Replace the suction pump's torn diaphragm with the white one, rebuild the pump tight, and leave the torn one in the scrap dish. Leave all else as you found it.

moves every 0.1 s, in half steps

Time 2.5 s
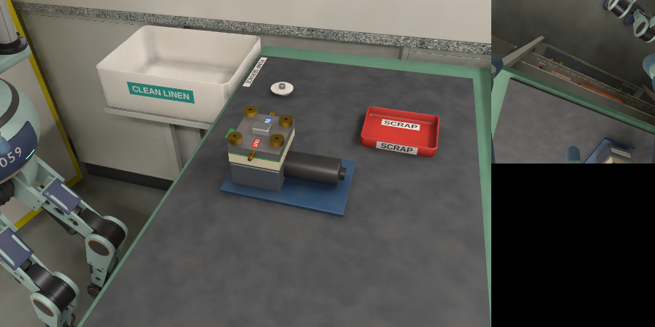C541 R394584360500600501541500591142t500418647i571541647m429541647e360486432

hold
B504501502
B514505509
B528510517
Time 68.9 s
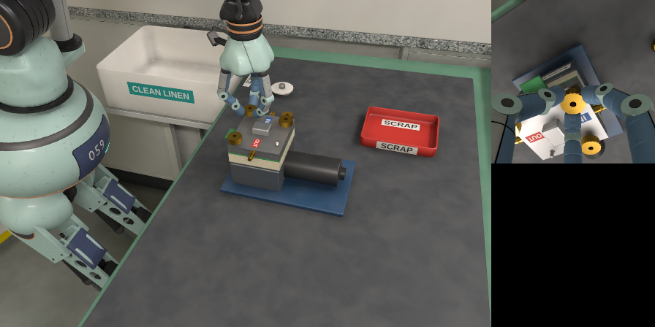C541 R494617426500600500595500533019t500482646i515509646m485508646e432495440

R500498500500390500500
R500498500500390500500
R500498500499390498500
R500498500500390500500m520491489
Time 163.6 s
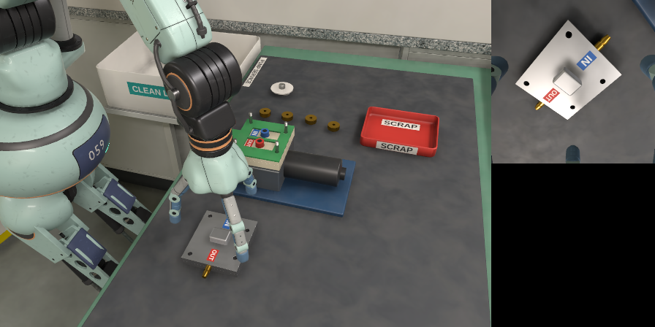C541 R482629370500600500600500495141t500423647i568539647m431539646e438507413

R506406513500442500500m501500500
R513416531498444501500
R520432551500444503500
R528460573501442502500
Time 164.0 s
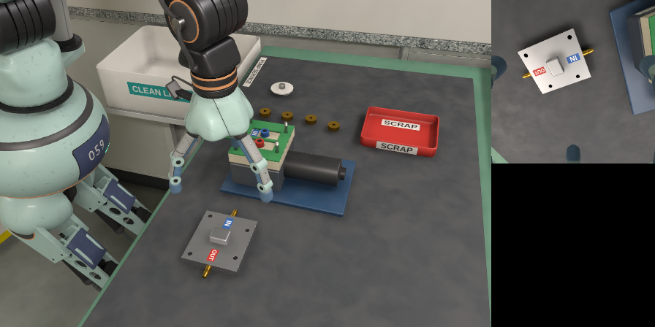C541 R485612378500600500593500538141t500422646i568539647m432539647e431499422

R534488584500444500500
R537498589500446500500
R538498594501444502500
R538498594501444502500
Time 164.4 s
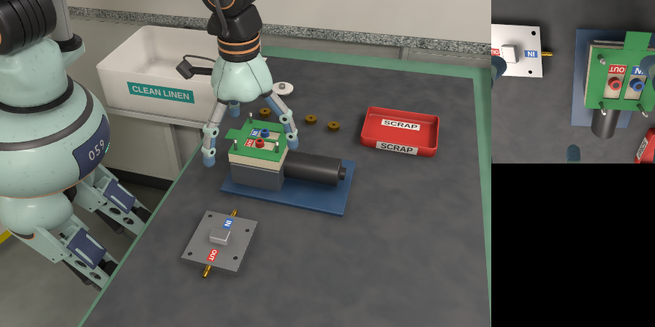C541 R493611398499600499568501573141t500422646i568539647m432539647e432496430

R536500588502444499500
R531500576502444499500
R523500561502448499500
R514500535502468499500
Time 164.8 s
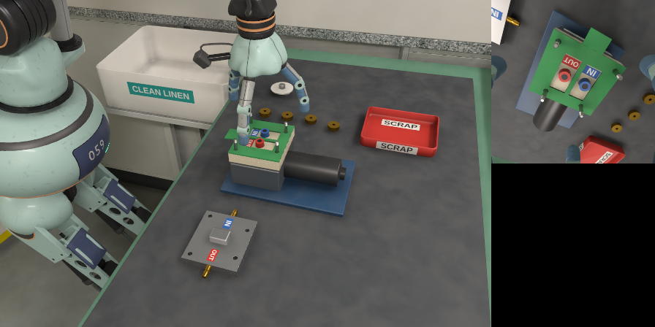C541 R499611414500600500535500594141t500422646i568539647m432539647e433496436

R503500510500490500500
hold
hold
R500526500t500505500i496498500m504497500
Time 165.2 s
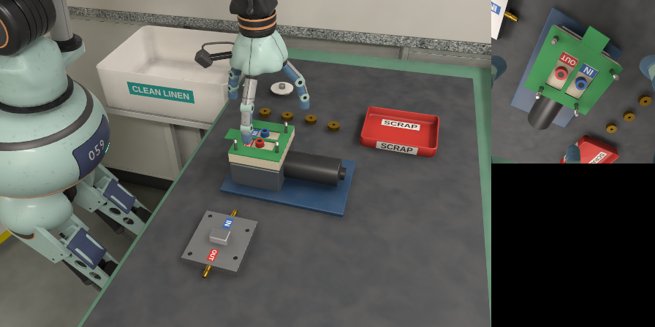C541 R499611414500600499533500594141t500422646i568539647m432539647e433496436

R502554499
R502566499t500505500i496498500m504497500
R502562499t500503500i497498500m504498500
R499550498i497498500
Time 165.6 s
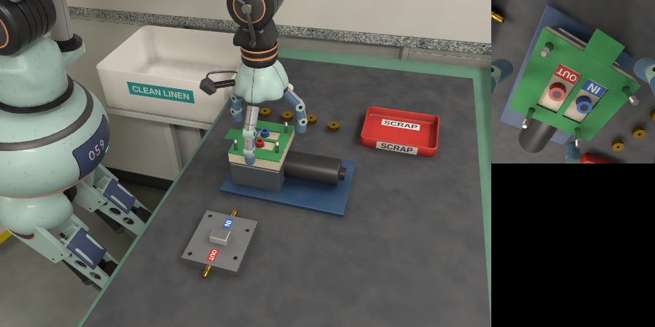C541 R499625414500600500533500594128t500428647i563536647m438535647e440501434

R497532500t500502500
R500514500t500502501i495497501m506497501
Rt500501500i499500500m500500499
R500500500t500505501i492496501m508495501
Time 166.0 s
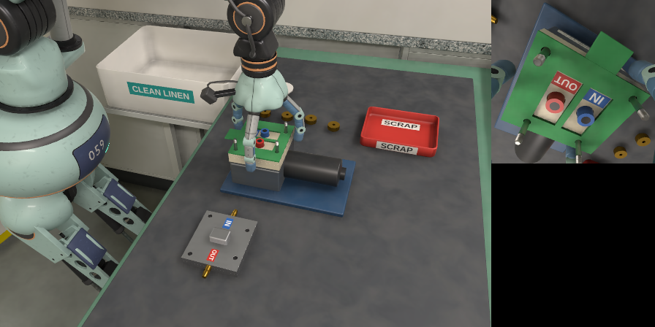C541 R499628414500600500533500594121t500430647i559534647m442534647e442503433

Rt500500499i501501499m497501499
Rt500503500i498499499m504498500
Rt500503500i499499499m503498500
Rt500504500m504498500
Rt500504500i496498500m504498500
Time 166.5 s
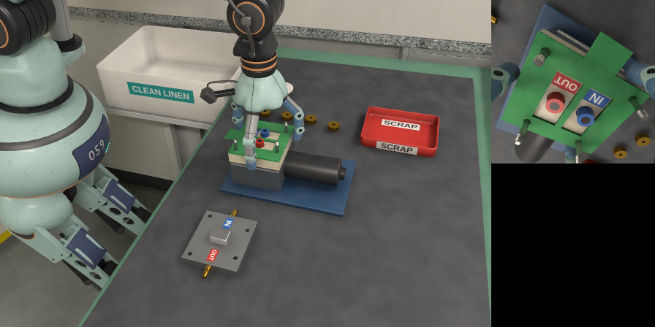C541 R499628414500600500533500594113t500435647i556532647m445532647e442503433

Rt500504500i496498500m500501500
Ri499500500m499501500
Rt500500501i497498500m503498500
Rt500504501i491495501m511494501
Rt500509500i485491500m517490500
Rt500511500i484491500m517491500
R500498500
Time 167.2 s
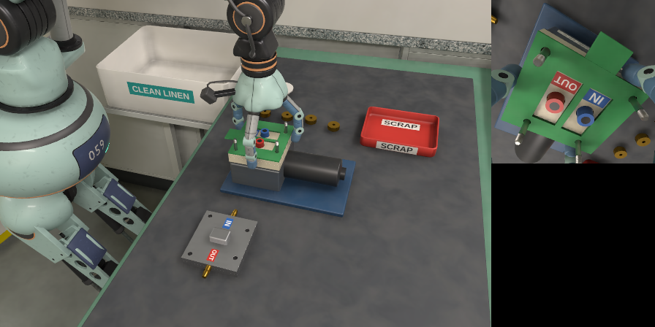C541 R499628414500600500533500594107t500438647i553530647m447529647e442503433

R500486500i484493500
R500470500
R500462500
R500460500
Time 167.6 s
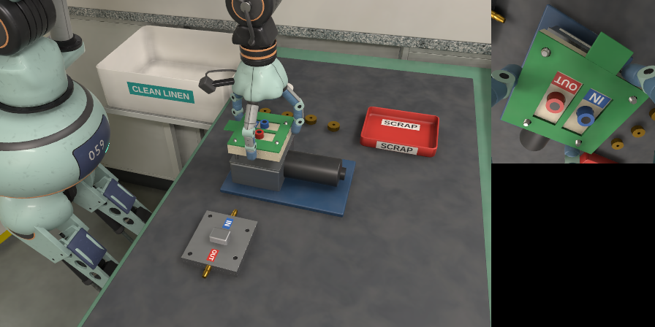C541 R499623414500600499533500594107t500438647i553530647m447529647e439500434

R500462500
R500462497
R504458486
R509454471
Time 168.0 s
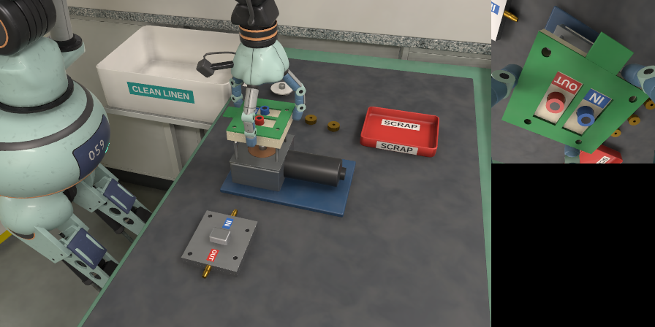C541 R500613412500600499533500594107t500438647i553530647m447529647e435497435

R521468438
R530488409
R535498396
R534500395500500500500m517494500
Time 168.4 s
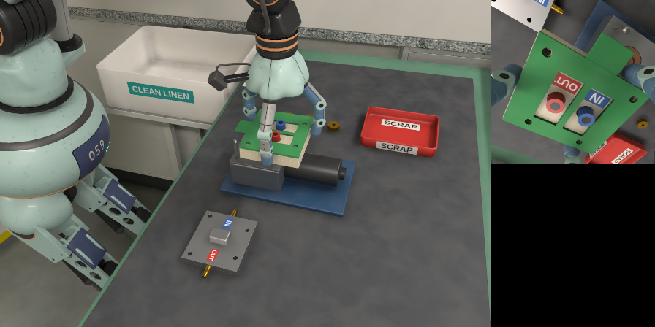C541 R507610392500600500533500594106t500438647i553530647m447529647e439502428

R533500393
R534504395
R531526407
R526554423
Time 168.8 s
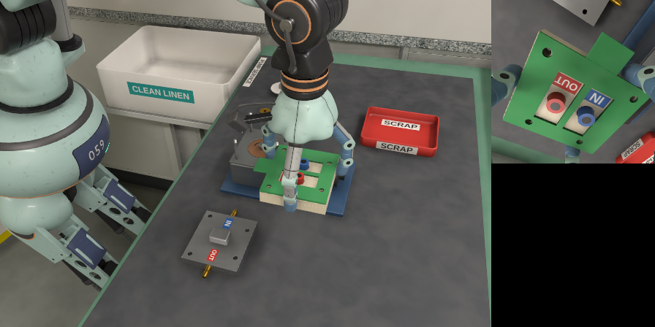C541 R514614371500600501533500594106t500439647i553530647m447530647e447514416

R517582452
R509600477i483494500
R502604493
R500596500
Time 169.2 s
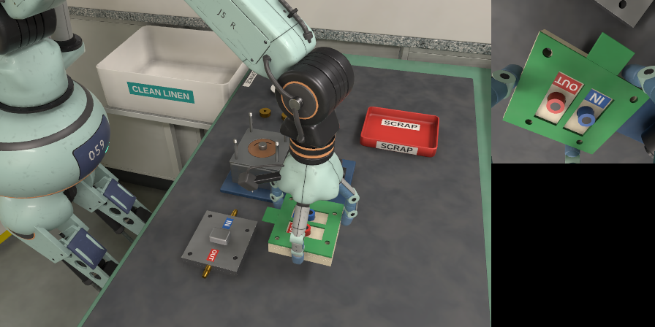C541 R515636365500600500533500594106t500439647i553530647m447530647e454527409

R500572503
R500546503
R498520501
R500504500
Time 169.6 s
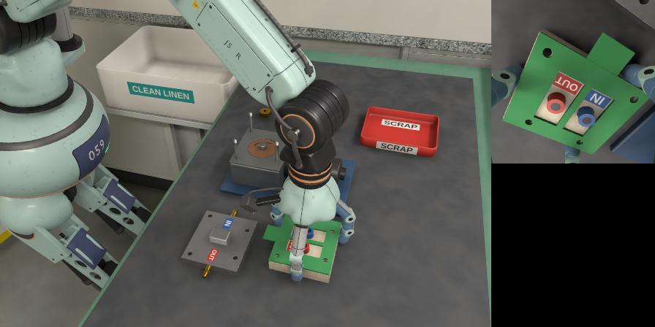C541 R515644366500600500533500594106t500439647i553531647m447530647e457533407

R500500500
hold
Rt500506500i487495500m513495500
Rt500502500i496498500m504498500
Rt500499500i501501500m499501500
Rt500497500i503502500m497502500
R500496500t500495500i504502500m496502500
R500478500t500492500i507504500m493504500
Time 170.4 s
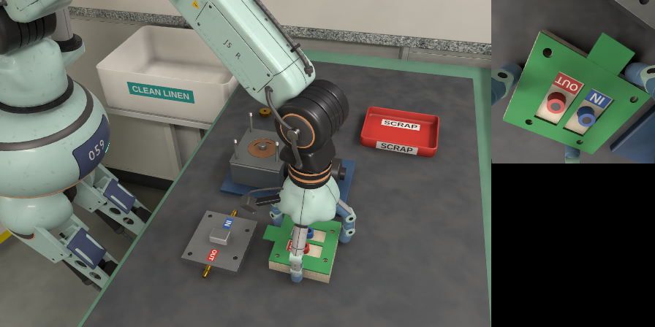C541 R515644366500600500533500594112t500437647i556532646m444531647e457532407

R500460500i505503500m495503500
R500468500t500497500
Rm500501500
R500500500
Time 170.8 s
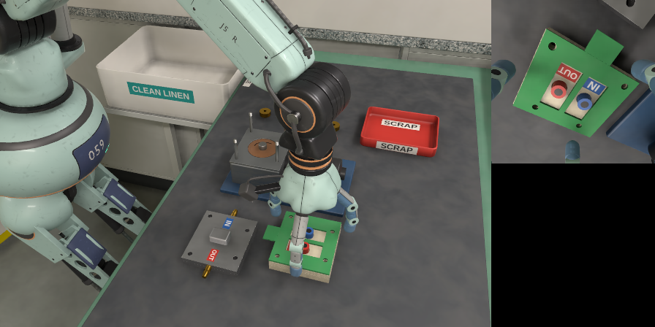C541 R515638366500600500533500594124t500430647i561535647m439534647e455529408

hold
R500498500500502500500t500507500i494497500m505497500
R500488500500510500500t500512500i489494500m510494500
R500478500500520500500i489494500m510494500
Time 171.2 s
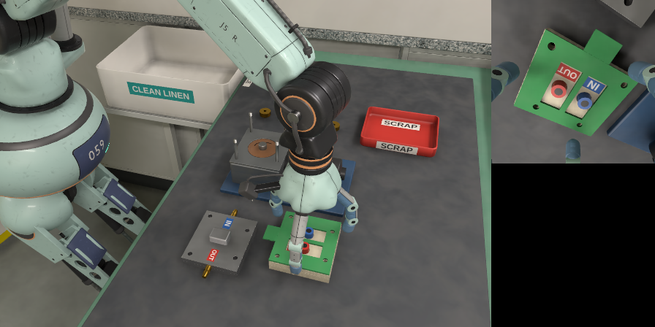C541 R515637366500600500536500593113t500436647i556532647m444532647e455529408

R500468500500526500500t500507499i489494500m510494500
R500462500500528500500t500504499i489494500m510494500
R500456503500530500500t500503500i489494500m510494500
R498452504501530502500t500505500i490494500m510494500
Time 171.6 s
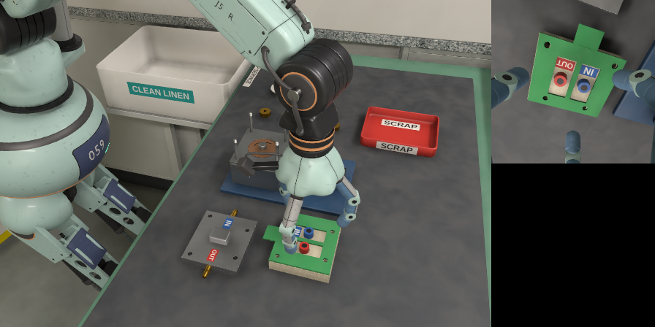C541 R515629366500600500555500583088t500444646i543525646m456525647e453525410

R498448507500530500500t500508500i490494500m510494500
R497450508500530500500t500509500i490494500m511494500
R496450514500530500500t500511500i490494500m511494500
R493454519501528502500t500512500i490494500m511494500
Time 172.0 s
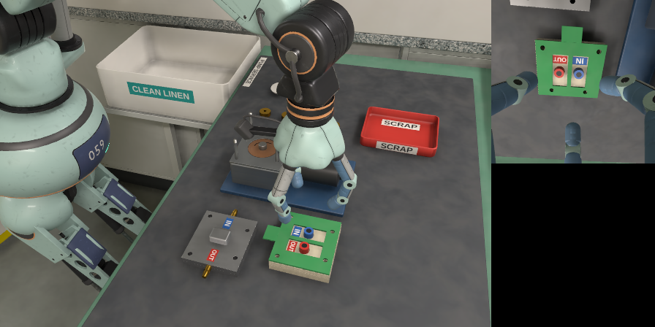C541 R515619367500600499571500570067t500452647i533519647m466519647e450518413

R491462529502528499500t500512500i490494500m511494500
R489470536502530499500t500512500i490494500m511494500
R485482541501530502500t500512500i496497500m505497500
R485492547501528502500t500512500i495497500m505497500
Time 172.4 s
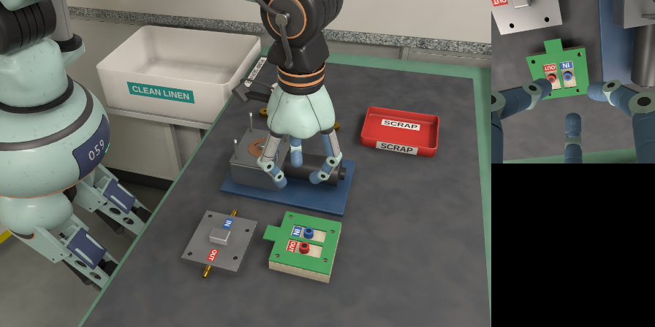C541 R512611375500600500586500550036t500469647i521512647m479512647e446512418

R485498550500528500500t500501500i498499499m503498499
R482500550500530500500t500503498i491495497m509495497
R483500548500530500500t500502499i498499499m502499499
R485500550501530502500t500507499i495497498m505497498
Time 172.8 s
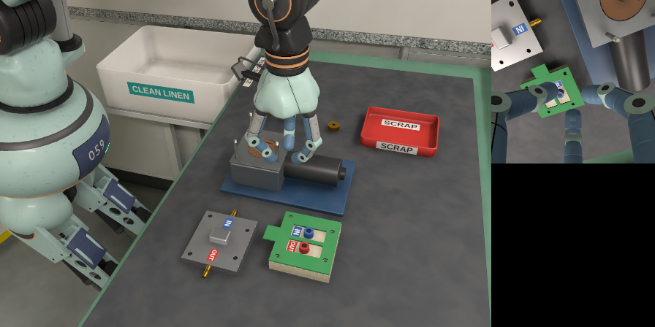C541 R508611386500600499595500530024t500475645i516509645m485509645e442506424

R483500548501530502500t500509498i492496496m508496496
R483500548500528500500t500501501i502501501m497502501
R483500548502528499500t500499501i500500501m499501501
R485500550502530499500t500502499i497498499m502499499
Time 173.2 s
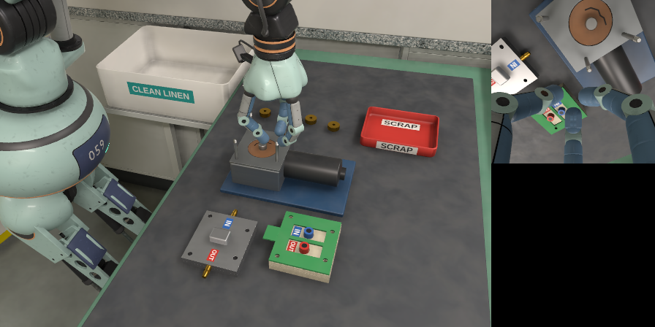C541 R505611396500600499599500511017t500480645i513508644m487508644e439501429

R485500550501530502500t500500501i504502502m496502502
R485500547501528502500
R487500543500528500500
R487500540500530500500
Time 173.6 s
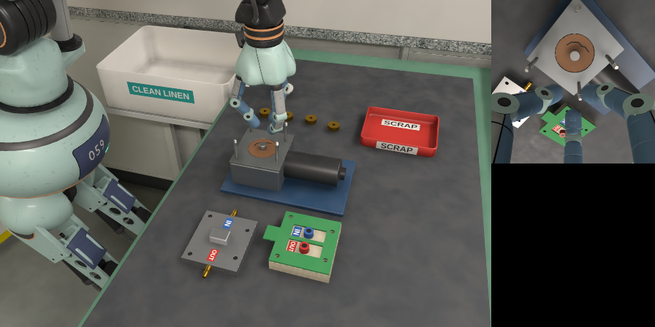C541 R501611406500600500599500488023t500480646i516509646m484510646e436498434

R487500534502530499500
R491500526503528500500
R496500514501516502500
hold
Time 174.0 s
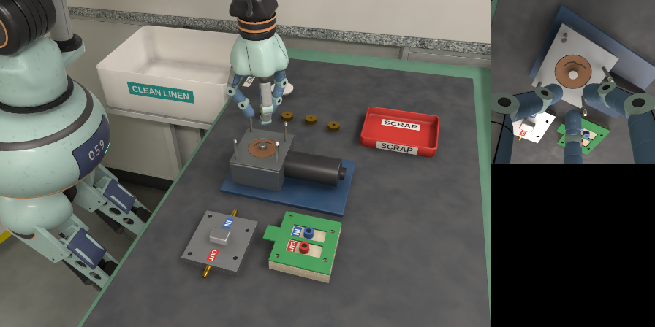C541 R499611413500600500594500467025t500479647i518510647m482510647e434496436

R500500500500500500500
hold
R500506500
R500528500
R500550500
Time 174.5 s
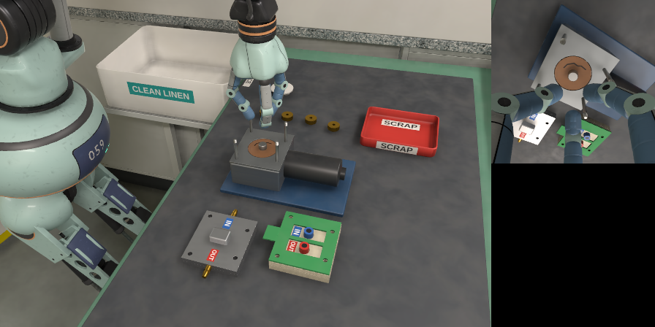C541 R499613413500600500594500467025t500479647i518510647m482510647e435497435

R500562500
R500564500
R500548500
R500530500
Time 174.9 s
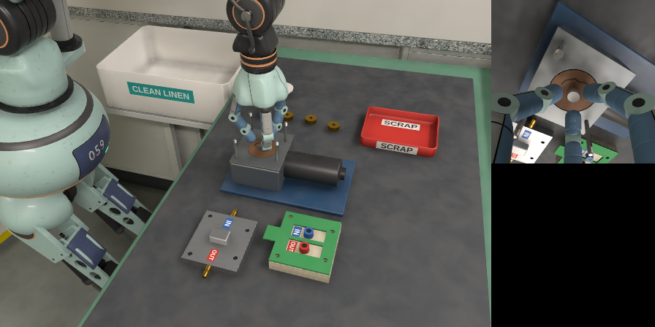C541 R499626413500600500594500467025t500479647i518510647m482510647e441502433

R500514500
hold
R500502500
hold
Rt500505500i496498500m504497500
hold
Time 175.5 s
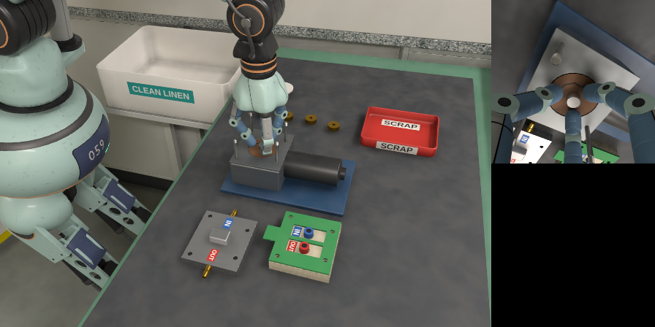C541 R499628413500600500594500467024t500480647i517510647m483510647e442503433

Rt500505500i496498500m505497500
Rt500505500i495498500m505498500
Rt500505500i496498500m505498500
Rt500505500i495497500m501500500
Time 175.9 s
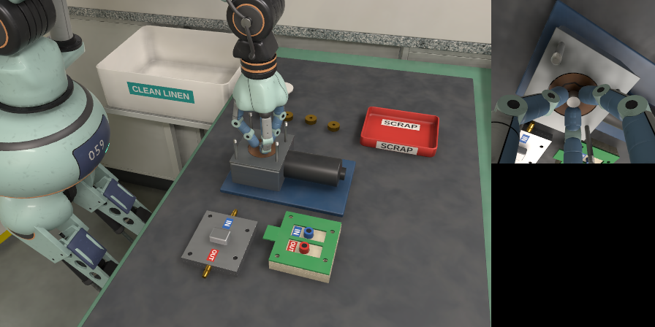C541 R499628413500600500594500467014t500486647i513508647m487507647e442503433

Rt500503498i496498497m504498497
Rt500505496i492495495m509495495
R500500500t500508495i489493493m513493493
R500484500m512493494
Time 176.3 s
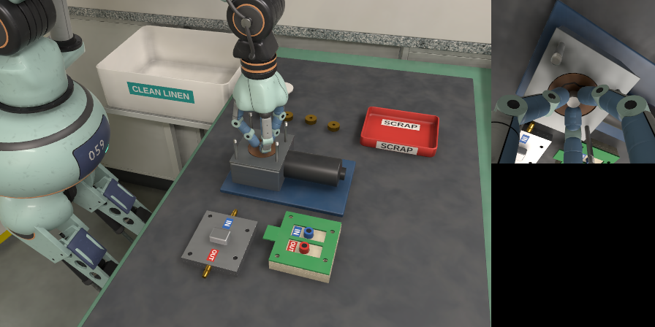C541 R499628413500600500594500467011t500487646i512507646m489507646e442503433

R500464500i489494494m510494494
R500440500
R505422503
R536432514
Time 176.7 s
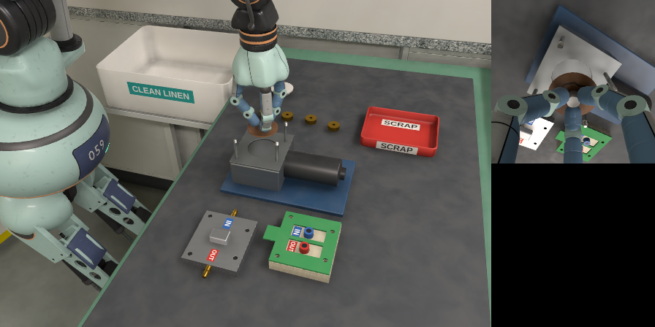C541 R500614414500600500594500467011t500487646i512507646m489506646e436498435

R570456527
R592480534
R598496538
R599508539
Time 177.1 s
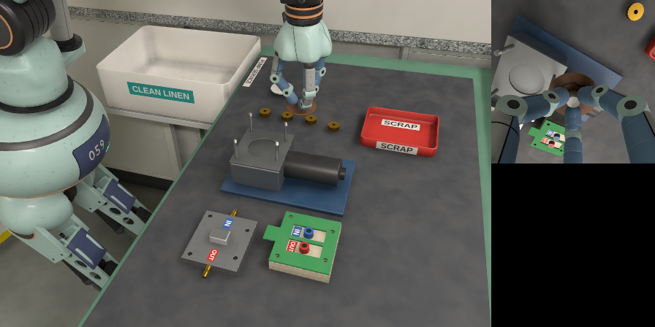C541 R517610420499600500594501467011t500487646i512507646m489506646e445504437

R596516539
R593528539500500494500
R591540536499500490500
R589548534498500486500
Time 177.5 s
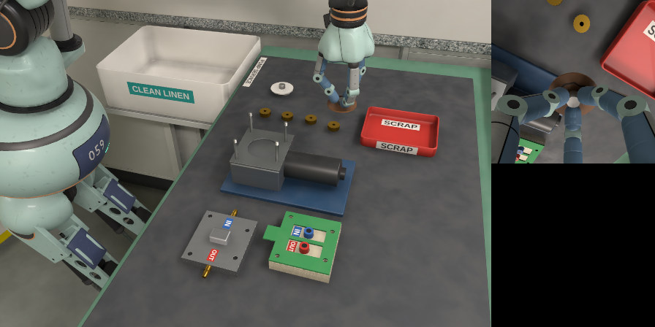C541 R540617430503600499594497467011t500487646i512507646m489506646e458517440

R589550534499500483500
R588550535500500482500
R585548535500500482500
R574542529500500487500
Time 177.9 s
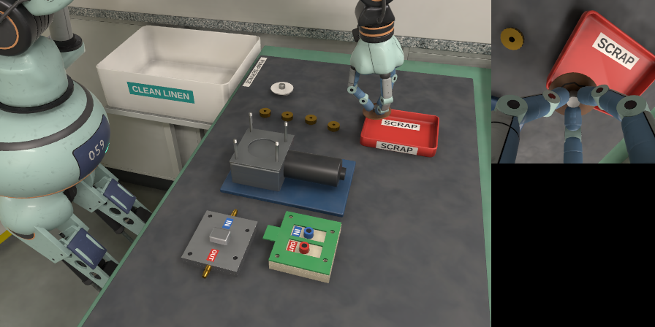C541 R559628437514599499593486467011t500487646i512507646m489506646e469532443

R561534522
R534520513500500494500
R511506504
hold
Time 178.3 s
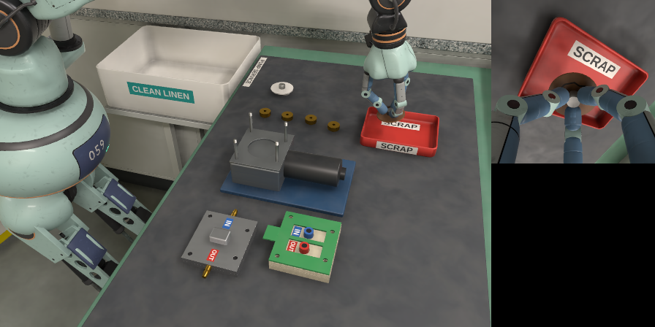C541 R566631440517599499593484467011t500487646i512507646m489506646e473542445

hold
R502528499
R502552499
R500552500
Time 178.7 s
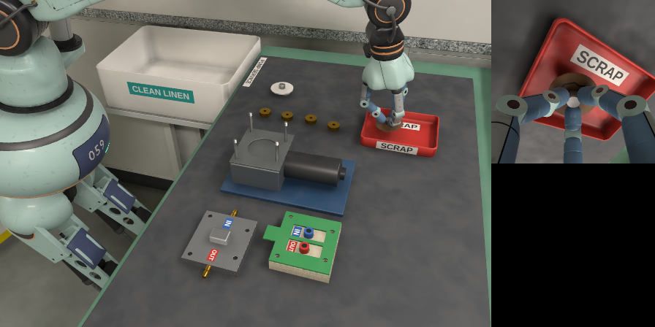C541 R566638440517599499593484467011t500487646i512507646m489506646e474545445

R500534500
R500518500
R500506500
hold
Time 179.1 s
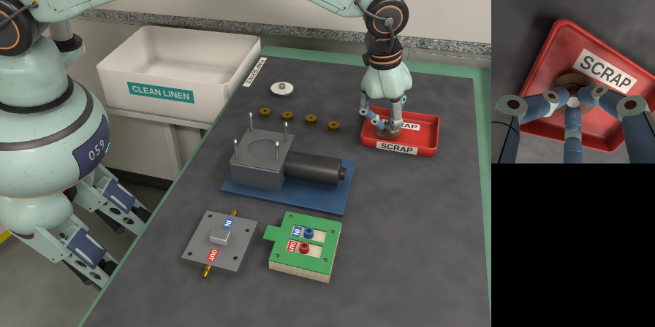C541 R566642440517599499593484467011t500487646i512507646m489506646e475547444

hold
Rt500506497i492496495m507495496
Rt500502499i497499499m502498499
Rt500499500i501501500m499501500
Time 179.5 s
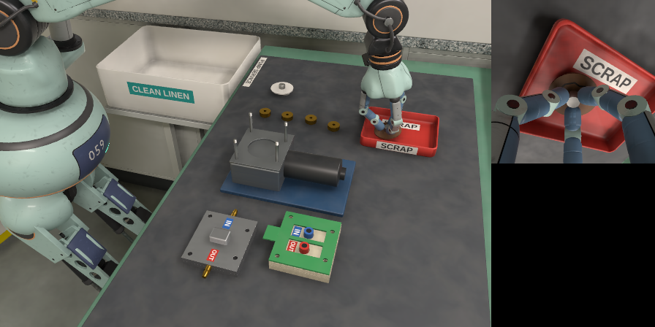C541 R566642440517599499593484467012t500486646i512507646m488507646e475547444

R500496500t500497500i503501500m498502500
R498480501t500495500i505502500m496503500
R491466508t500494500i505503500m495503500
R469468529500500503500t500496500i503502500m496502500
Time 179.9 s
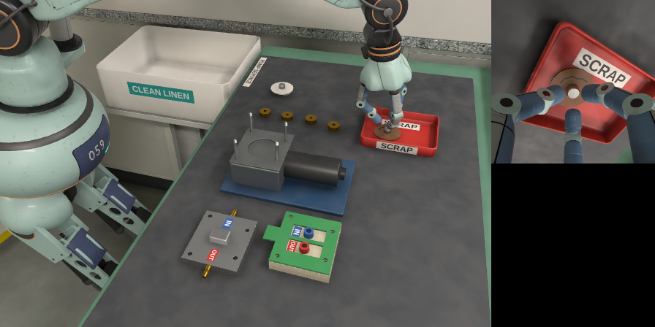C541 R564637441517599499593484467023t500480646i517510646m484510646e474544445

R448478550502500506500
R435486563502500509500
R431492567500500513500
R429496571500500516500
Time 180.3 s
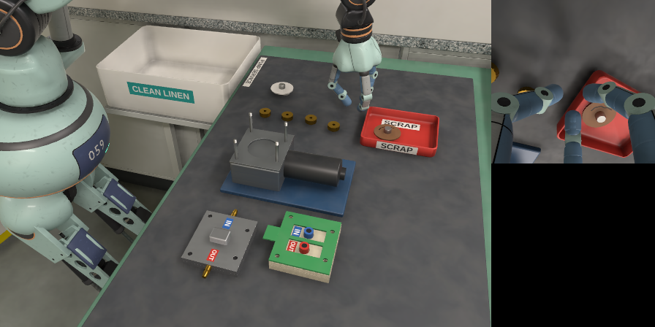C541 R550634455510599500594490467025t500480646i518510646m482510646e468531450

R428496569501500517500
R429496568502500514500
R429494568502500512500
R429494568501500507500
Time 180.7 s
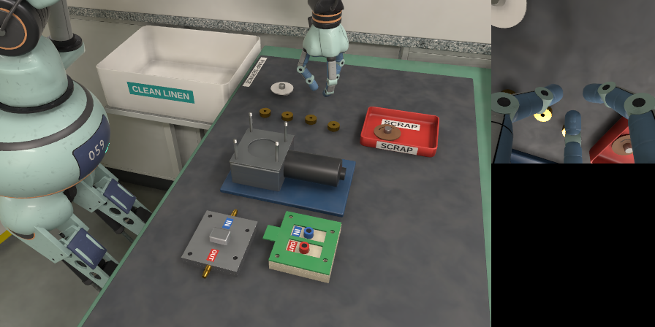C541 R534633470501600500594499467025t500480646i518510646m482510646e463523457

R428496569
R428496569500500503500
R429496568
R440496559
